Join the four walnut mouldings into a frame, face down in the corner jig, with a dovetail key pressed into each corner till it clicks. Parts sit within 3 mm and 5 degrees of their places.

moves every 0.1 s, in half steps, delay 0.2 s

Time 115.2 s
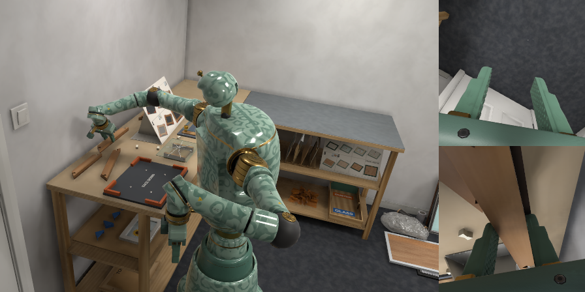C527 R378728676513586549403499526033e437660674 L490696449500600500513500401046e560656439

R532498387
R540498395
R546500402
R555500406500500498500
R563500413
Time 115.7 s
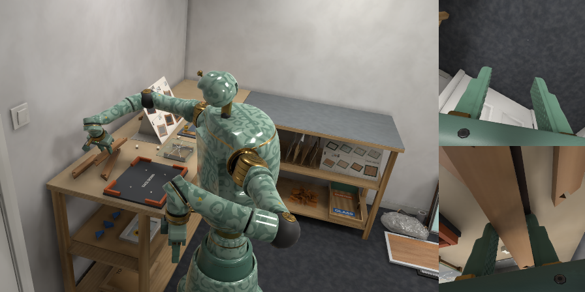C527 R384728645512586549403499526033e430659664 L490696449500600500513500401046e560656439

R573498420
R581498427
R588500431
R596500438
R606500443e492506477
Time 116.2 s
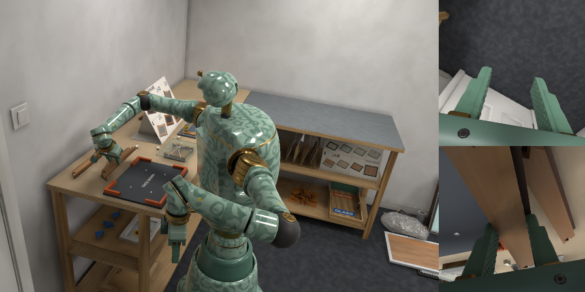C527 R402728622512587549403499525033e427660657 L490696449500600500513500401046e560656439

R613500450
R622500458
R631500462
R635502469
R636504475502500500500e491538447
